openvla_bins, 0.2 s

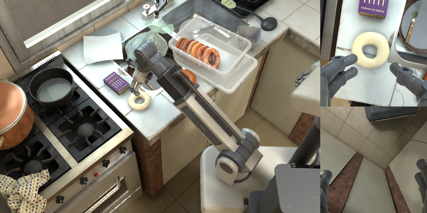R 696 -101 1553, 2 56 83, -99 -11 11, 126, tips 0 -75 146, 12 74 147, -12 74 147. L -79 -86 1449, -12 46 88, 62 -66 42, 49, tips 0 34 145, 12 -33 147, -12 -33 147. Camera 2146, -3 -56 -83

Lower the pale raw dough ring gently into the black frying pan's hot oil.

128 128 128 128 128 128 255 128 128 128 128 128 128 128 128 128 110 147 126 124 126 113 101 128 128 128 128 128 128 128 128 128
